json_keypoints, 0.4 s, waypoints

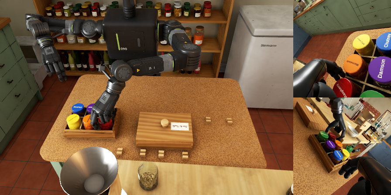R 400 -283 993, 17 12 -98, 81 55 21, 63, tips 15 8 125, 24 85 126, 7 86 126, -10 40 66, -22 39 60. L 609 -32 929, 0 0 -100, -79 61 0, 63, tips 15 -8 125, 24 -85 126, 6 -86 126, -10 -40 65, -21 -39 58. Base. Camera 1209 225 1590, -75 -10 -66, -11 99 -3
{"right": {"points": [379.6, -297.5, 1110.3, 366.8, -305.4, 984.3, 433.8, -260.4, 1001.6], "thumb": [15.2, 7.8, 124.6], "index": [24.2, 85.0, 125.5], "middle": [6.7, 85.8, 125.8], "ring": [-9.9, 39.9, 65.6], "little": [-21.6, 38.9, 59.6]}, "left": {"points": [609.2, -32.1, 1049.2, 576.6, -7.0, 929.1, 642.4, -57.3, 929.3], "thumb": [14.6, -7.6, 124.6], "index": [23.7, -85.3, 125.6], "middle": [6.2, -85.7, 125.5], "ring": [-9.8, -40.5, 64.5], "little": [-21.3, -38.9, 57.9]}, "base": [0.0, 0.0, 0.000]}

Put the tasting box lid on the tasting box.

{"right": {"points": [379.6, -297.5, 1110.4, 366.7, -305.4, 984.4, 433.7, -260.4, 1001.8], "thumb": [15.2, 7.9, 124.7], "index": [24.2, 85.2, 125.5], "middle": [6.6, 86.2, 125.8], "ring": [-9.9, 40.0, 65.2], "little": [-20.6, 39.1, 59.8]}, "left": {"points": [609.6, -32.3, 1056.5, 576.7, -7.0, 936.4, 643.0, -57.7, 936.6], "thumb": [14.7, -7.8, 124.6], "index": [23.5, -86.1, 125.5], "middle": [6.2, -86.6, 125.6], "ring": [-9.9, -40.7, 65.6], "little": [-21.3, -38.9, 59.9]}}
